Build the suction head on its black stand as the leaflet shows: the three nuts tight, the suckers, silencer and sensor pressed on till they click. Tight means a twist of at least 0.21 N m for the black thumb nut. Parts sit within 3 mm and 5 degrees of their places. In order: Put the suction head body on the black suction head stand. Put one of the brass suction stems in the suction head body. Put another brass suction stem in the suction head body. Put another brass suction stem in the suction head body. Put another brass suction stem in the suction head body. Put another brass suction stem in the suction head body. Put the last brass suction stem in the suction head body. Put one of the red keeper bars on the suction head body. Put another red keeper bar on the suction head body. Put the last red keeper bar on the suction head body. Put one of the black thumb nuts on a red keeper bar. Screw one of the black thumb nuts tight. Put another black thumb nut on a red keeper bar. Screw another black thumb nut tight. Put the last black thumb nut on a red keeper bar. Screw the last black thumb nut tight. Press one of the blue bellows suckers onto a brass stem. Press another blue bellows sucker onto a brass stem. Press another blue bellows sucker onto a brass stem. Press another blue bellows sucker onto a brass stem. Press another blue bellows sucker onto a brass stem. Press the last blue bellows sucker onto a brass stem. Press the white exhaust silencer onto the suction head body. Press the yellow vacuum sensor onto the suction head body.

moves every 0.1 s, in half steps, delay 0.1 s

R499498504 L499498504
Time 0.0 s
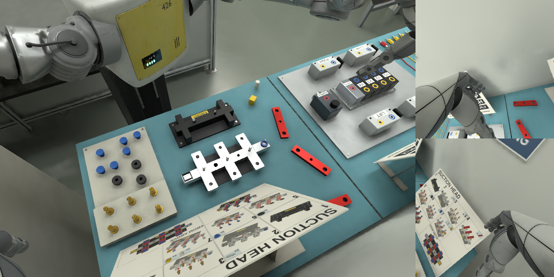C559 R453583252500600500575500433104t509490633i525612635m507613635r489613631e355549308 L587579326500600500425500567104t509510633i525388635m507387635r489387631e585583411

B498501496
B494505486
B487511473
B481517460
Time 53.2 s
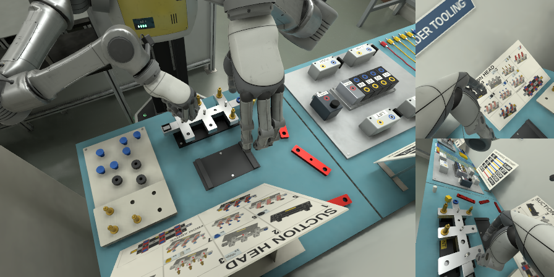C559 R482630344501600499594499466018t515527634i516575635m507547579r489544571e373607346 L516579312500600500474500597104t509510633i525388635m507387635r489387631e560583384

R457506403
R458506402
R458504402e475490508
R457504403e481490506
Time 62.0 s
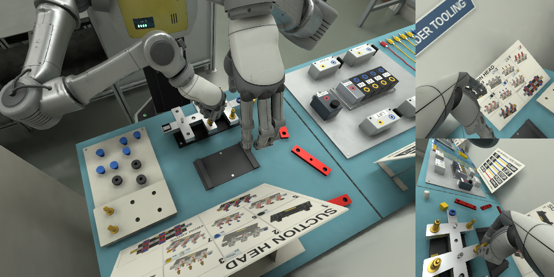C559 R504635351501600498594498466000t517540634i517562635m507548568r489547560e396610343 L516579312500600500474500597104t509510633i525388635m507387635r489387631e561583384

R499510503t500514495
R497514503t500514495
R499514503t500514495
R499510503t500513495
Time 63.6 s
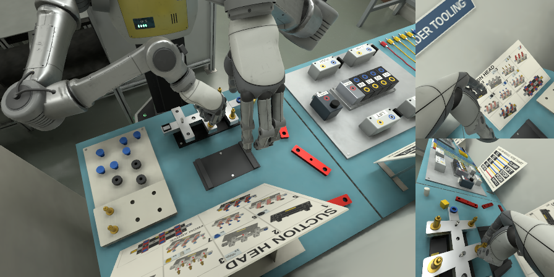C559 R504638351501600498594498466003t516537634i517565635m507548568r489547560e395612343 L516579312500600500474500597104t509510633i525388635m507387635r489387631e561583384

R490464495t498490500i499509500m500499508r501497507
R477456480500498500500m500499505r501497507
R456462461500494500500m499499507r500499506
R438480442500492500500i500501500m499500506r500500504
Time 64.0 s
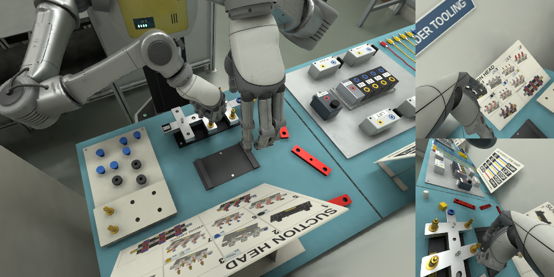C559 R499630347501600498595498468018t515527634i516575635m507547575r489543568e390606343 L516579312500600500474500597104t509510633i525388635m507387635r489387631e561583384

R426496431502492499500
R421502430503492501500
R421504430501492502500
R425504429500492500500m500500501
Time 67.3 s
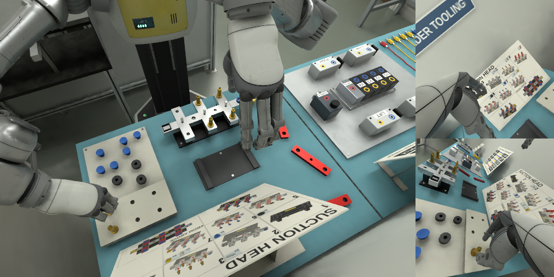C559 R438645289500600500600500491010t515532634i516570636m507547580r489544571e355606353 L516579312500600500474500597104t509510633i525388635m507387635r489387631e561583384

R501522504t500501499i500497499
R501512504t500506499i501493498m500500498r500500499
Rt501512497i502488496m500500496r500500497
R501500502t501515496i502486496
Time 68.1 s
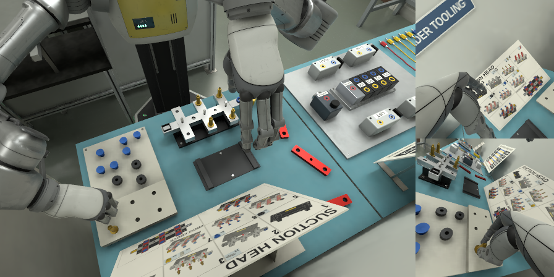C559 R438648289500600500600500491000t517538634i517561635m507547575r489544566e355607353 L516579312500600500474500597104t509510633i525388635m507387635r489387631e561583385

Rt501513496m500500497r500501497
Rt501513496m500500497r500501497
R501492502t501513496m500500497r500501497
R501482502t501514496m500500497r500501498
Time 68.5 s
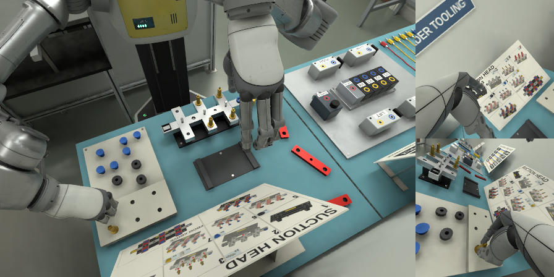C559 R438648289500600500600500491000t517538634i517561634m507548571r489545562e355607353 L516579312500600500474500597104t509510633i525388635m507387635r489387631e561583384

R504470505t501514495m500501497
R506462513t501514495r500502499
R516460531t501514495
R528462556t501514495e489484504
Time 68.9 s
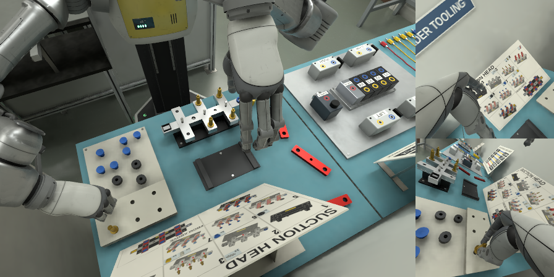C559 R439643290500600500600500491000t517538634i517561634m507549568r489546560e354604353 L516579312500600500474500597104t509510633i525388635m507387635r489387631e561583384

R539468578t501514495e487484504
R547474588t501513495
R550476593t501513496
R552478597t501513496
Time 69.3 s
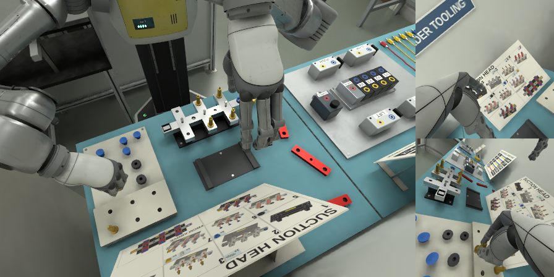C559 R448636306500600499600500491000t517538633i517561634m507549568r489547560e351602354 L516579312500600500474500597104t509510633i525388635m507387635r489387631e560583384

R549478596t501514496
R549478596t501514496
R550478598t501514495
R550480598t501514495
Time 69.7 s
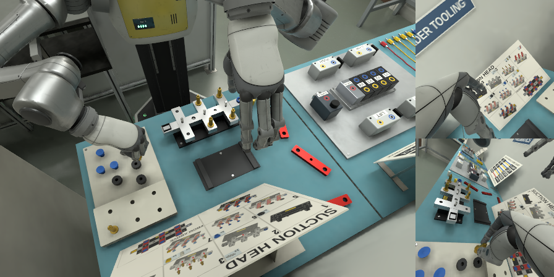C559 R460631329500600499600500491000t517538634i517561634m507549568r489547560e352601353 L516579312500600500474500597104t509510633i525388635m507387635r489387631e560583384

R549480596t501514495
R549478594t501513495
R551480595t501513495
R551486595t501513496
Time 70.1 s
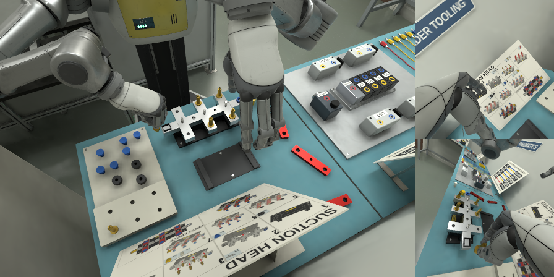C559 R470627349499600499600500491000t517538633i517561634m507549568r489547560e360600349 L516579312500600500474500597104t509510633i525388635m507387635r489387631e560583384

R544500585t501514496
R534518567t501514496
R522526543t501514495
R509524520t501514495
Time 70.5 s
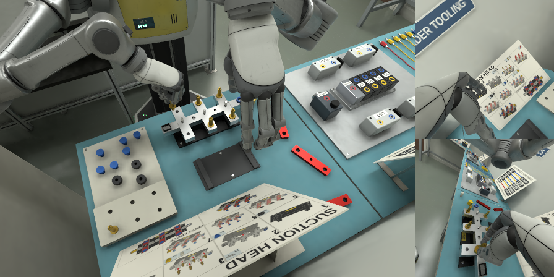C559 R478630363499600500600501491000t517538634i517561635m507549568r489547560e370604346 L516579312500600500474500597104t509510633i525388635m507387635r489387631e560583384

R500516506t501514495
Rt500513495
R501498502499500498500t500513495
R501498502t500513496
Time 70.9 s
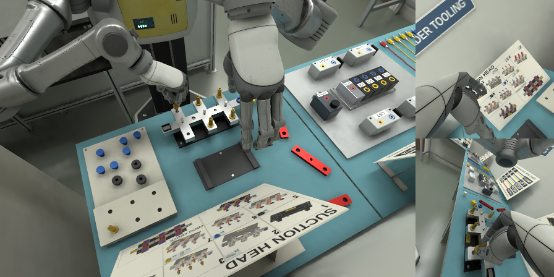C559 R478632364500600500600500491000t517538633i517561634m507549568r489547560e370606346 L516579312500600500474500597104t509510633i525388635m507387635r489387631e560583384

Rt501514496
Rt501514496
Rt501514495
Rt501514495
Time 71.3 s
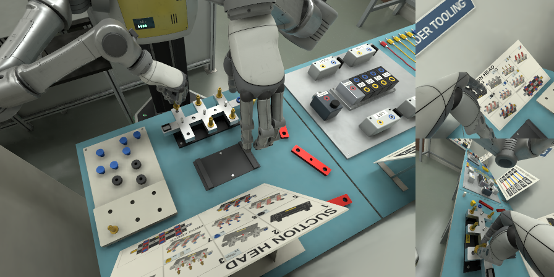C559 R478632364500600500600500491000t517538634i517561634m507549568r489547560e370606346 L516579312500600500474500597104t509510633i525388635m507387635r489387631e560583384

Rt500514495
Rt500513495
R499500503t500513495
Rt500513496
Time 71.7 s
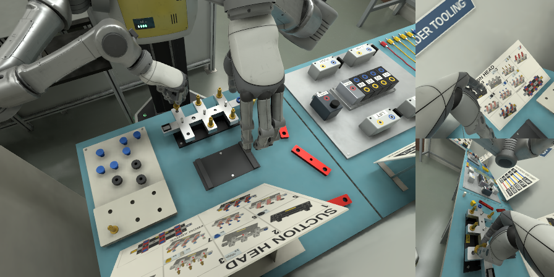C559 R478632364500600500600500491000t517538633i517561634m507549568r489547560e370606347 L516579312500600500474500597104t509510633i525388635m507387635r489387631e560583384

Rt500514496
Rt500514496
Rt500514495
Rt500514495
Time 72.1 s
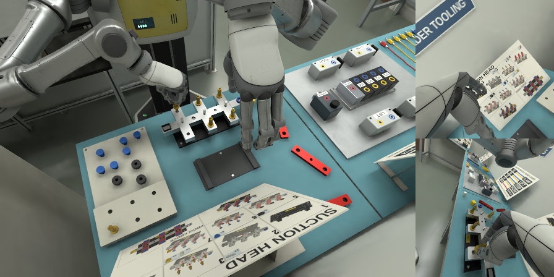C559 R478633364500600500600500491000t517538634i517561634m507549568r489547560e370606347 L516579312500600500474500597104t509510633i525388635m507387635r489387631e560583384

Rt500514495
Rt500513495
Rt500513495
Rt500514496
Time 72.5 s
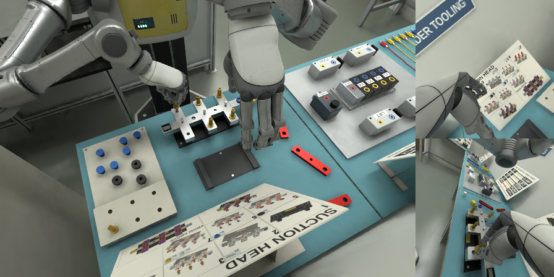C559 R478633364500600500600500491000t517538633i517561634m507549568r489547560e370606347 L516579312500600500474500597104t509510633i525388635m507387635r489387631e560583384

Rt500514496
Rt500514496
R499502504t500514495
R495508506t500514495
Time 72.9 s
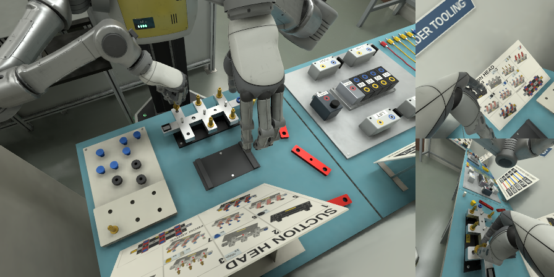C559 R478633364500600500600500491000t517538634i517561634m507549568r489547560e370606347 L516579312500600500474500597104t509510633i525388635m507387635r489387631e560583384

R497508503t500514495
R501506502t500513495
R503506501t500513495
R503506501t500514495
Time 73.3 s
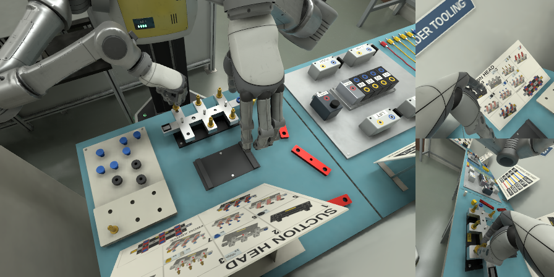C559 R478635364500600500600500491000t517538634i517561634m507549568r489547560e369608347 L516579312500600500474500597104t509510633i525388635m507387635r489387631e560583384

R501510502t500514496
R501512502t500514496
R499514503t500514496
R499512503t500514495
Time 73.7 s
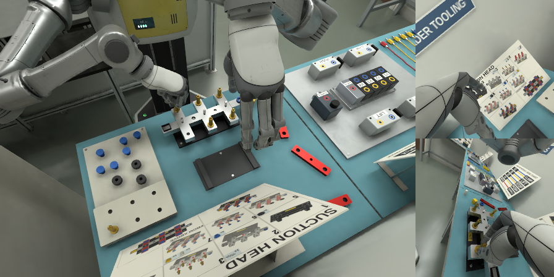C559 R478637364500600500600500491000t517538634i517561634m507549568r489547560e369610348 L516579312500600500474500597104t509510633i525388635m507387635r489387631e560583384

R501506502t500514495
Rt500514495
Rt500513495
Rt500514495
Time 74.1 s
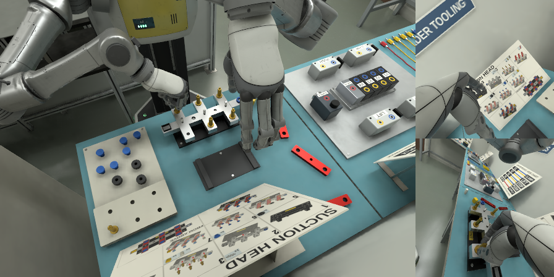C559 R478639364500600500600500491000t517538634i517561634m507549568r489547560e369611348 L516579312500600500474500597104t509510633i525388635m507387635r489387631e560583384

Rt500510497i501491497
R499498503t500504499i500497499
Rt500499500i500501500
hold
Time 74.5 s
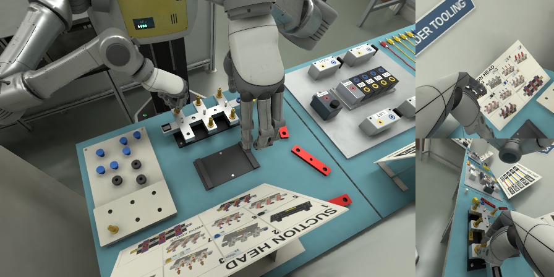C559 R478639364500600500600500491003t516537634i517563635m507549568r489547560e369611348 L516579312500600500474500597104t509510633i525388635m507387635r489387631e560583384

R501498502t500499500
Ri500501500
R501496502t500497500i500503500
R499484503t499493500i499508500m500499503r500498503
R497468499t499491500i499510500m500498505r500497507
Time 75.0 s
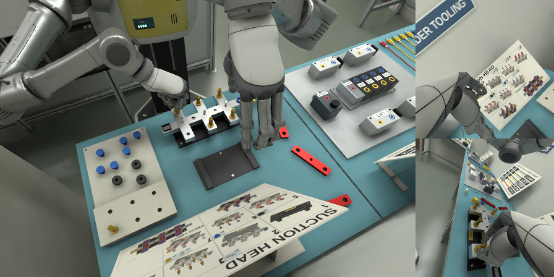C559 R478637364500600500600500491008t516533634i517566635m507548569r489547561e369610347 L516579312500600500474500597104t509510633i525388635m507387635r489387631e560583384

R492458482m500499508r500497507
R483456459i499505500r500499506
R473470433m500501504r500500504
R464490413m500500502r500500503
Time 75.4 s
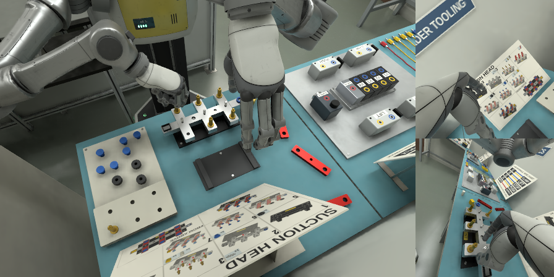C559 R475630358500600499600500491018t515527634i516575635m507547576r489544568e364602348 L516579312500600500474500597104t509510633i525388635m507387635r489387631e560583384

R461502403m500500502r500500502
R460506401m500500502
R463506403m500500502
R461506403m500500502
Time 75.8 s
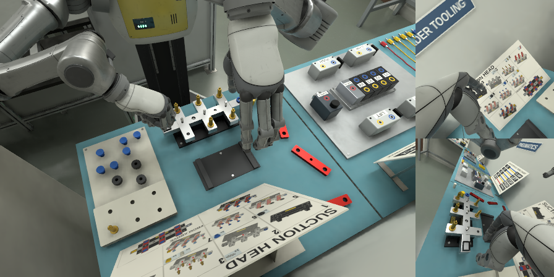C559 R467630337501600500600499492018t515527634i516575635m507547578r489544571e357601351 L516579312500600500474500597104t509510633i525388635m507387635r489387631e560583384

R461504403
R461504403
R463506403
R463506403
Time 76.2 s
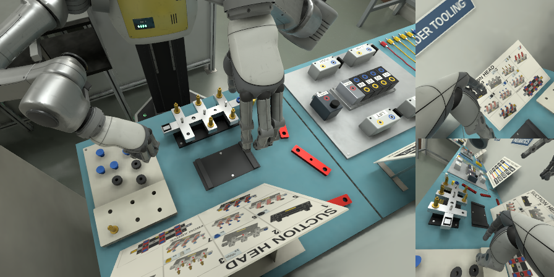C559 R457632312501600500600499492018t515527634i516575635m507547580r489544571e356601351 L516579312500600500474500597104t509510633i525388635m507387635r489387631e560583384

R464504405499500503500
R461504403
R462506405
R465510408
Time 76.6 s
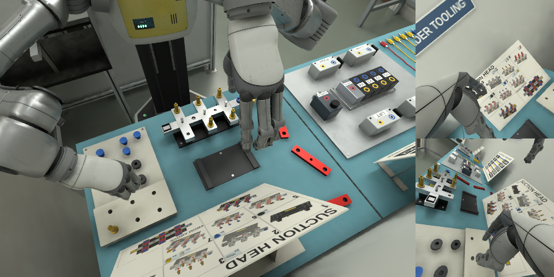C559 R450634293500600501600500492018t515527634i516575635m507547580r489544571e361600349 L516579312500600500474500597104t509510633i525388635m507387635r489387631e560583384

R471516423
R477520442
R488520468
R497516490
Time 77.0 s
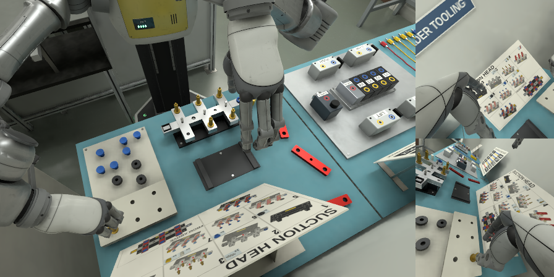C559 R443638277500600501600500492018t515527634i516575635m507547580r489544571e367601347 L516579312500600500474500597104t509510633i525388635m507387635r489387631e560583384

hold
R501500504
R501498504
hold
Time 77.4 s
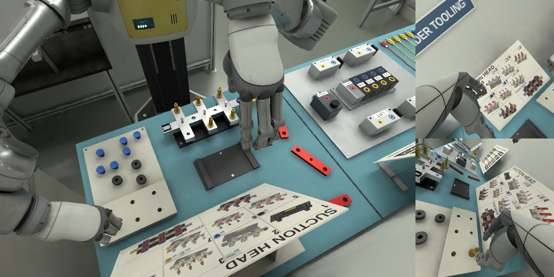C559 R443640277500600500600500492018t515527634i516575635m507547580r489544571e367602347 L516579312500600500474500597104t509510633i525388635m507387635r489387631e560583385

hold
hold
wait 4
R501512504t500502500i500498500
R501528504t501506501i500495501
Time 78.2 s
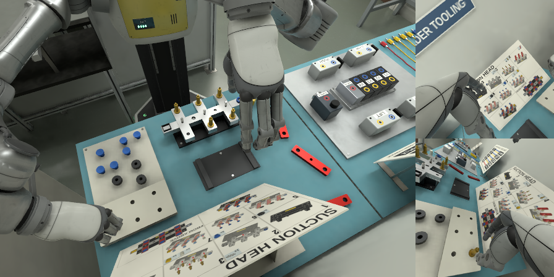C559 R443642277500600500600500491017t515528634i516575635m507547580r489544571e367602347 L516579312500600500474500597104t509510633i525388635m507387635r489387631e560583384

R501534502t501509501i500492501e508514499
R501532502t502510500i501489500e506510500
R501522504t500502499i500496499
R499512504t500507498i501492498m500500499r500500499
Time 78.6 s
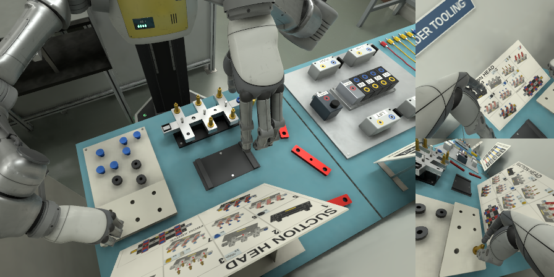C559 R443648277500600500600500491004t516536634i517565635m507547580r489544571e367605347 L516579312500600500474500597104t509510633i525388635m507387635r489387631e561583384

R501502502t501512496i502488496m500500497r500500497
R501500502t501516495i502485495m500500496
Rt501514496r500500497
Rt501513496m500500497r500500497
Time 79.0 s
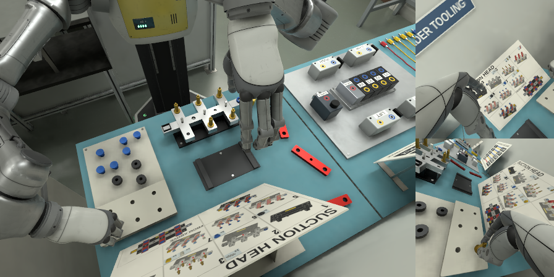C559 R443648277500600500600500492000t517539633i517562634m507547576r489544568e367605347 L516579312500600500474500597104t509510633i525388635m507387635r489387631e561583384

Rt501513496i502488496m500500497r500500497
Rt501513496m500500497r500500497
R501496504t501513496m500500497r500501497
R501486504t501513496m500500497r500501497
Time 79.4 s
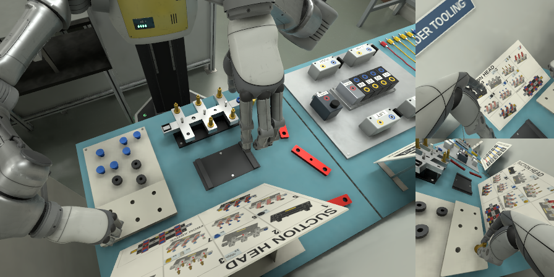C559 R443648277500600500600500491000t517539634i517562635m507547573r489544564e367605347 L516579312500600500474500597104t509510633i525388635m507387635r489387631e561583384

R501474504t501513495m500500497r500501497
R505462509t501513495m500500497r500501498
R513460521t501513496m500501497
R529464545t500512496i502487495r500501499
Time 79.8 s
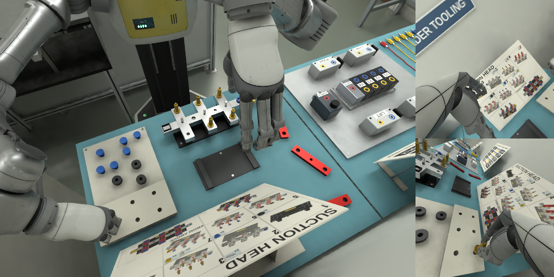C559 R445641280500600500600500491000t517539633i517562635m507548568r489546561e366603347 L516579312500600500474500597104t509510633i525388635m507387635r489387631e561583384

R545468568t500512496
R554474584t500512496
R561478592t500513496
R563482593t500513496
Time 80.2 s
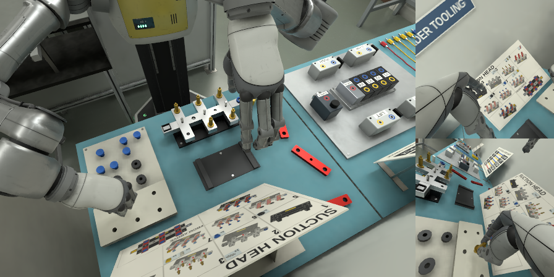C559 R455636295499600499600500491000t517539633i517562635m507548568r489546560e363602348 L516579312500600500474500597104t509510633i525388635m507387635r489387631e560583385

R561482594t500513496e506498498
R561482592t500513495e513494494
R561480592t500513495
R561482594t500513495
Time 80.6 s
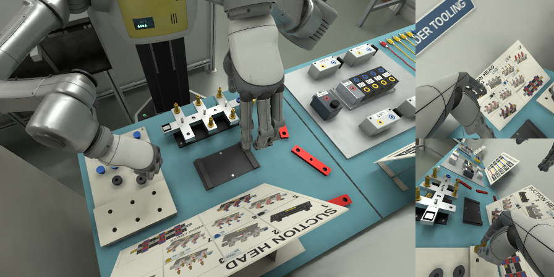C559 R469633315499600499600501491000t517539633i517562635m507548568r489546560e364601348 L516579312500600500474500597104t509510633i525388635m507387635r489387631e560584384

R561480594t500512496
R561484594t500512496
R560486590t500512496
R552494578t500513496
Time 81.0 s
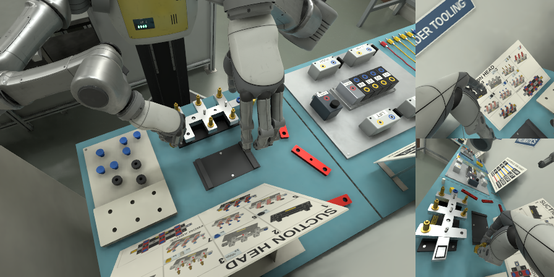C559 R483629336499600499600501491000t517539633i517562635m507548568r489546560e372601345 L516579312500600500474500597104t509510633i525388635m507387635r489387631e560583384

R541502565t500513496
R525510538t500513496
R510514518t500513496
Rt500513496
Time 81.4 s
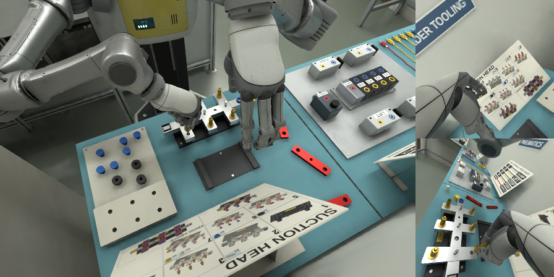C559 R488632343499600500600501491000t517539634i517562635m507548568r489546560e378603344 L516579312500600500474500597104t509510633i525388635m507387635r489387631e560583384

R499502503t500513495
Rt500513495
Rt500513495
Rt500512496
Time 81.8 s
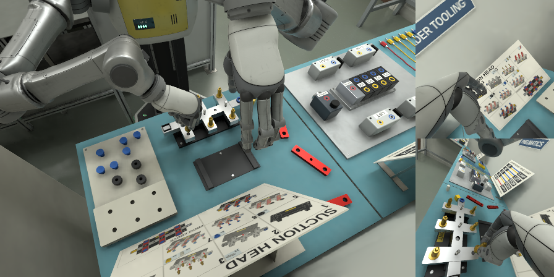C559 R488632343500600500600500492000t517539633i517562635m507548568r489546560e377603344 L516579312500600500474500597104t509510633i525388635m507387635r489387631e560583384

Rt500512496
Rt500512496
Rt500512496
Rt500512496
R498500501t500512496
Rt500512496
Rt500512496
Rt500512496
Rt500512496
Rt500512496
Rt500512496
Rt500512496
Rt500512496
Rt500512496
Rt500512496
Rt500512496
R499500504499500498500t500512496
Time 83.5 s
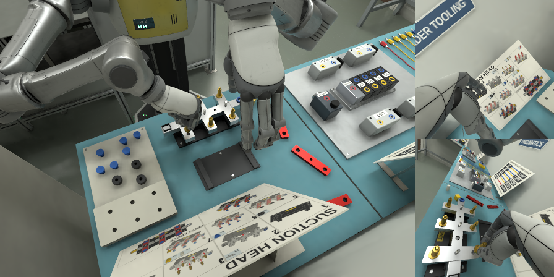C559 R488632343500600500600500492000t517539633i517562635m507548568r489546560e377603344 L516579312500600500474500597104t509510633i525388635m507387635r489387631e560583384

R495506506499500496500t500512496
R494510506498500494500t500512496
R497508503t500512496
R501506502t500512496
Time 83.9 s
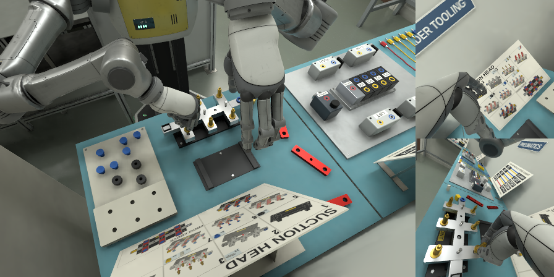C559 R487634343503600499600497492000t517539633i517562635m507548568r489546560e375606345 L516579312500600500474500597104t509510633i525388635m507387635r489387631e560583384

R504506501t500512496
R502508499t500512496
R501510502t500512496
R499512503t500512496
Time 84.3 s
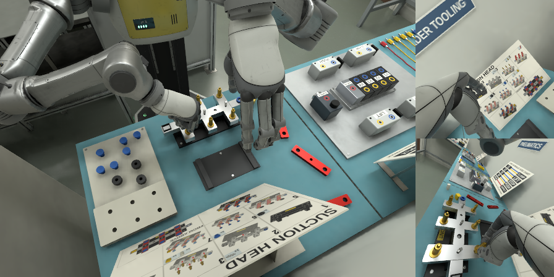C559 R487636343502600499600497492000t517539633i517562635m507548568r489546560e375607345 L516579312500600500474500597104t509510633i525388635m507387635r489387631e560583384

R499514503t500512496
R499510503t500512496
R501504502t500512496
Rt500512496
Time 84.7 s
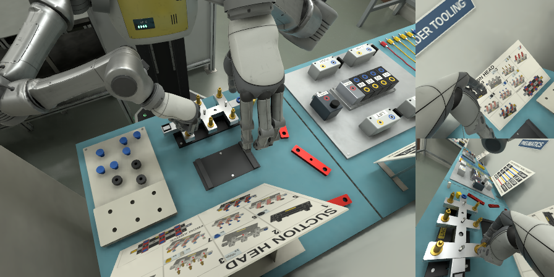C559 R487639343503600499600497492000t517539633i517562635m507548568r489546560e375609346 L516579312500600500474500597104t509510633i525388635m507387635r489387631e560583384

Rt500512496
Rt500512496
Rt500512496 Lm500501500
Rt500512496 Li497500500m499516499r500509501
Rt500512496 Li494500500m498543486r499540495
Rt500512496 Li493500500m499558462r500566467
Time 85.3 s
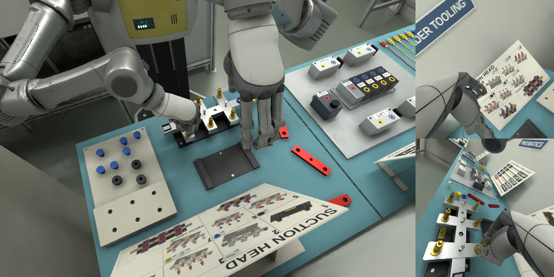C559 R487639343503600499600497492000t517539633i517562635m507548568r489546560e375609346 L516579312500600500474500597101t509510633i523387635m506398635r489393632e560583384

Rt500512496 Li494500500m501545450r500556446
Rt500512496 Lm502521461r502527452
Rt500512496 Lm501505482r501504473
Rt500512496 Lm501501494r501500490
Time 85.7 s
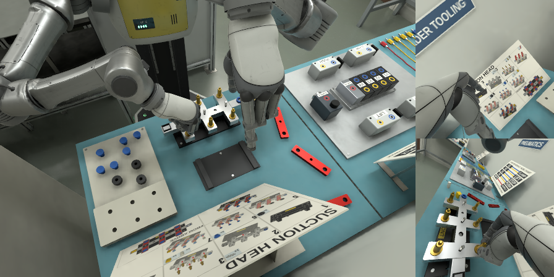C559 R487639343503600499600497492000t517539633i517562635m507548568r489546560e375609346 L516579312500600500474500597074t509510633i516388634m507453582r489457576e560583384

Rt500512496 Lr500499495
Rt500512496 Lm500500499r500500498
Rt500507498i501493498 L503502503500502500500t501495501i500508502e505500503
Rt500501500i500499500 L513512507500506500500t501492501i500511502e526496517
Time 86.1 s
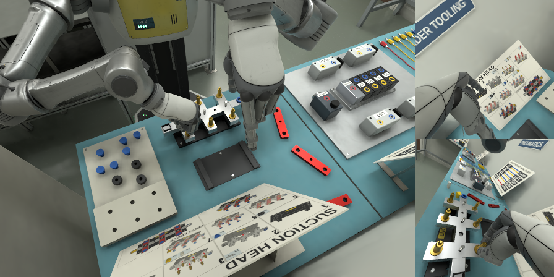C559 R487639343503600499600497492000t517539633i517562635m507548568r489546560e375609346 L516580312500600500475500597072t509509633i516390635m507453580r489457572e561583385

R501498504t500499500i500501500 L528526510500512500500t502489501i500513501e551498534
L544544513500518500500t502490500i500511500e565508547
R501498502t500499500i500501500 L556556518501524502500t501491500i500509497e572528555
L563568520501530502500t502491496i500509493
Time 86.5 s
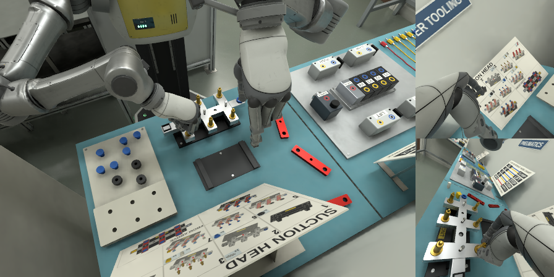C559 R487638343503600499600497492003t516537634i517564635m507548568r489546560e375609346 L523587314501600500485500599052t511497634i516404636m507453580r489457572e574585394

R499492503t499496500i499504500 L567572521501532502500t502490493i500509490
R499480503t498490500i499509500m500499505r500498505 L570574522498532501500t502490490i500507492
R493464498i499509500m500499504r500497507 L570572522498532501500t501495494i500504495e545566557
R482448489i500507500m499499508r500497507 L569572520501532502500t501497495i500503497e539562557
